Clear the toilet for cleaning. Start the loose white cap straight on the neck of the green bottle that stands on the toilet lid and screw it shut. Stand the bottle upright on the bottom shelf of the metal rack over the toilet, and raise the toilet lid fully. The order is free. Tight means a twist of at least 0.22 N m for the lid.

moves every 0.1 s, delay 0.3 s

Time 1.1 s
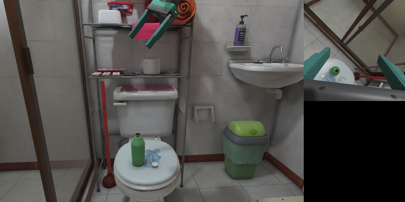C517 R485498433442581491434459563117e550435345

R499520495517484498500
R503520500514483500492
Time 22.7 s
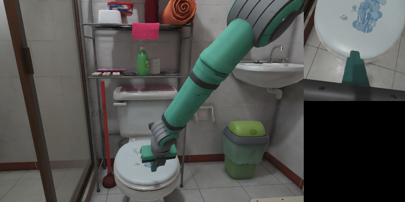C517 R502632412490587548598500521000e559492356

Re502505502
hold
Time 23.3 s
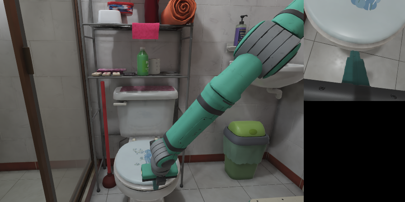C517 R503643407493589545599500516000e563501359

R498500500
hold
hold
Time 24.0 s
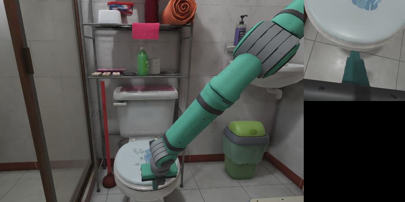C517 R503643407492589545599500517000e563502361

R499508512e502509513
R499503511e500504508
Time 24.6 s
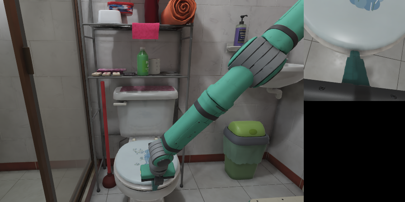C517 R502649413494591541599500516000e565509369

R500476506509500502500
R499469507513500502500
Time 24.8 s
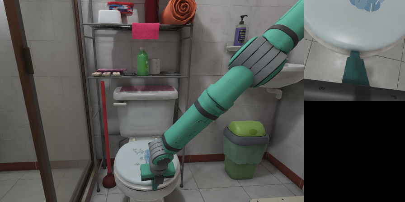C517 R502649413493591541599500516000e565509369

R496462509515500502500
R492457511516500503500
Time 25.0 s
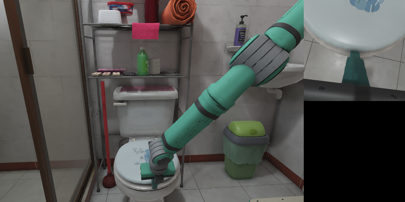C517 R502646413493589545599500516000e566506362

R487453515517500503500
R483451518516499503500
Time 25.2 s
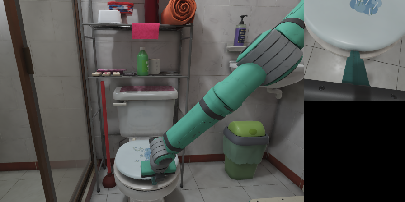C517 R502641414492586551599500516000e567506358

R481450522515499503500
R482451527514499503500
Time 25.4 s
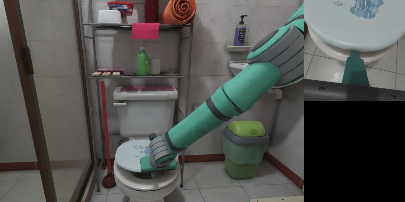C517 R501630416491578562599500516000e572504349

R486452532511500502500
R489454537509500502500
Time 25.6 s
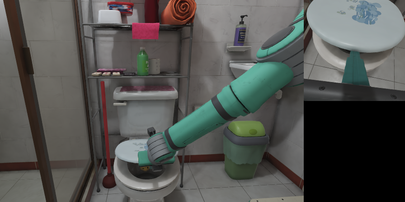C517 R498622418490572568599499515000e572503347

R494456540507500501500
R496458540504500501500
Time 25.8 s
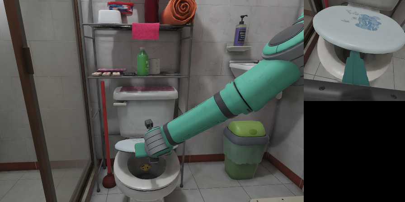C517 R494609424488564576599500516000e572501344

R496461542
R497463545
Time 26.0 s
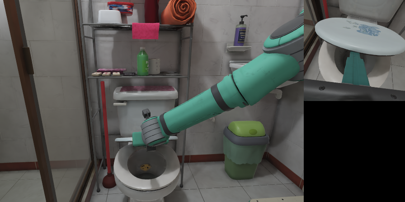C517 R493602430488561579599500515000e572500343

R497466547
R497469548
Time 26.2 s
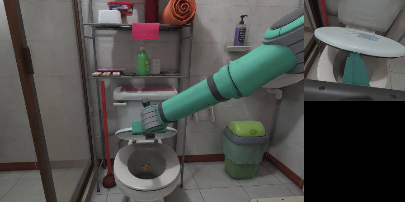C517 R491590441487558580599500516000e568493342

R497472549e476478520
R496474549e476479524
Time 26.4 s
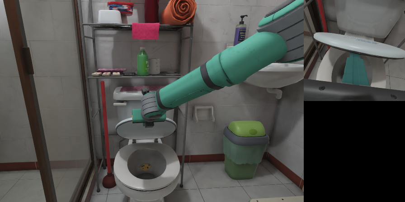C517 R491582450487558580599501516000e563487344

R496477550501500500500e477482527
R496479550
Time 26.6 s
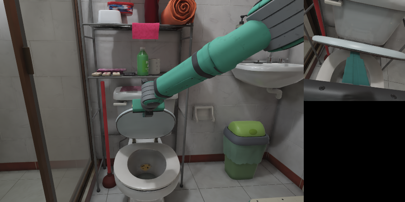C517 R490577458487558580599500516000e560485346

R496482551
R495484552
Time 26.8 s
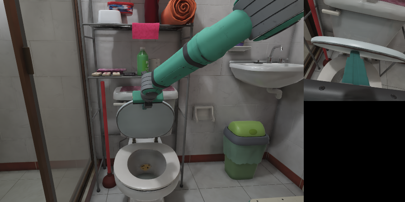C517 R489570472487558581599500516000e552478354

R495487551
R495490548
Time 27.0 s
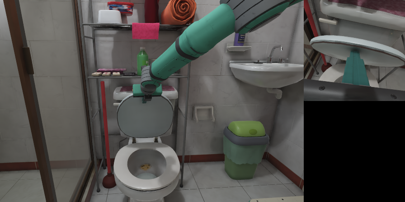C517 R489566483487558581599500516000e548474362

R496494544
R496496540
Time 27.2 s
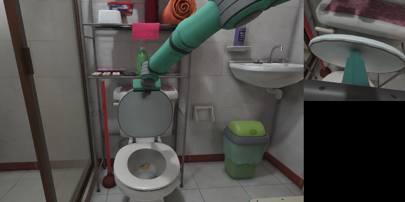C517 R488563495487558581599500516000e544472371

R497498534
R497500529
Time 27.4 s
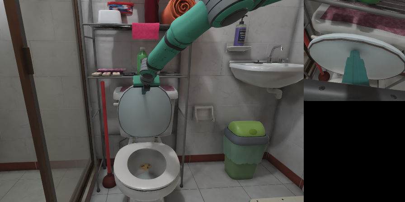C517 R487561505487558581599500515000e542471380

R498501524
R499501519
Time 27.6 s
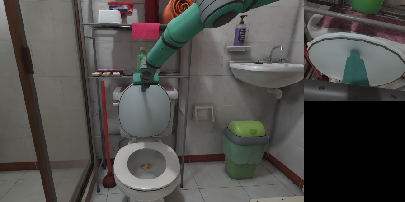C517 R486560514487557581599500515000e541471387

R500501510
hold
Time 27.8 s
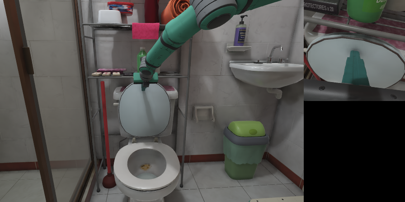C517 R485560519487557581599500516000e540472392

R500500504
R499500503
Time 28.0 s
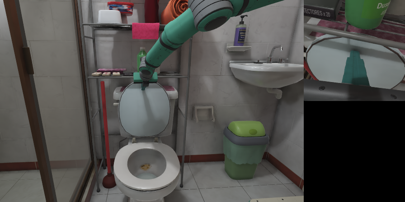C517 R486560523487557581599500515000e540472394

R499500501500499500510
R500500489499498500509
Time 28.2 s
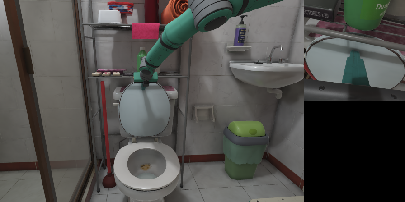C517 R486560523487557581599500515000e540472394

R503499475498498499517
R503497462496496499500
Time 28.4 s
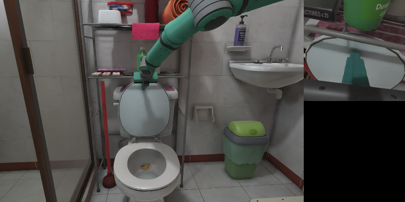C517 R486560523487558581599500516000e540472394

R504497457494494498540
R505496455492491497537
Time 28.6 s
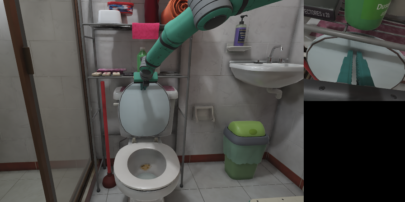C517 R486561521486558580599500517008e540471393

R506495455490489495540
R505495456489488495539
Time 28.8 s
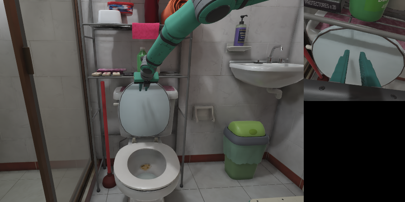C517 R486560511483561577598500521041e538460384

R504495459489487496538
R504495466490488496500
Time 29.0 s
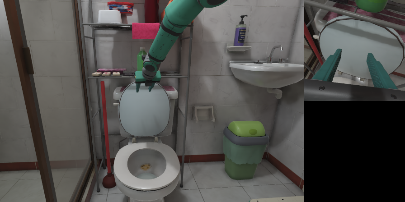C517 R487559503480565574596499526063e538454383

R503495474492490497500e503460521
R502497485495494499500
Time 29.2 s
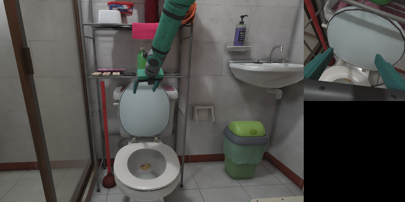C517 R489558491475572564593498538117e537433387

hold
R500500500
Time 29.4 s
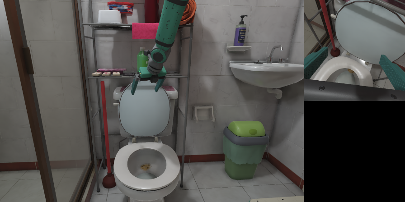C517 R489557485472576559590499544128e537427390

hold
hold
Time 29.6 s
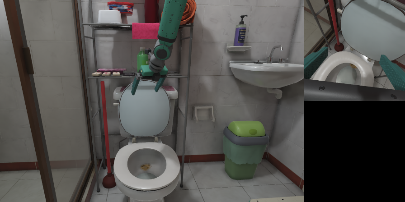C517 R490556481470578554587500549128e537422392

hold
hold
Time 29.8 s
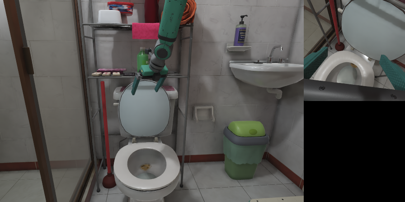C517 R489556481470579554587500549128e537422392

hold
hold
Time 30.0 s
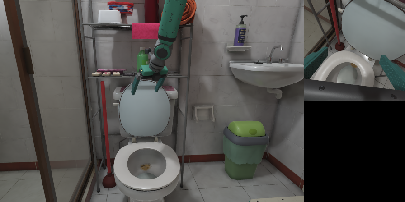C517 R490556481470579554587500549128e537422393

hold
hold
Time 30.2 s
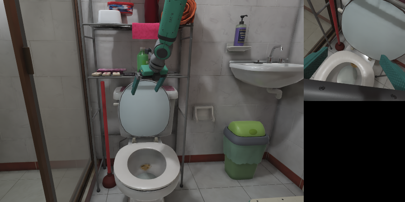C517 R490556481470579554587500549128e537422393

hold
hold
